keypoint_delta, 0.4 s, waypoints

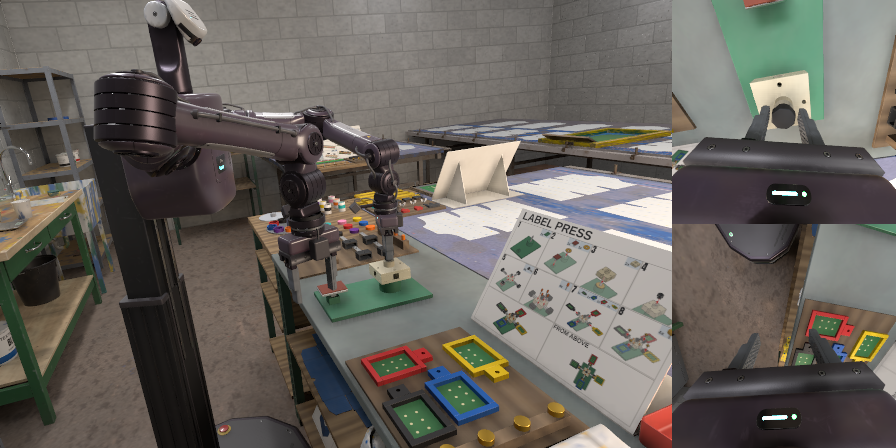R -75 365 760, 0 100 0, 82 0 57, 70. L 108 448 1138, 0 100 0, -6 0 100, 40. Base. Camera 575, -3 29 96, 100 9 0

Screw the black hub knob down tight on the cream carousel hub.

R500500500 L500500500503500480498500519 B500500500
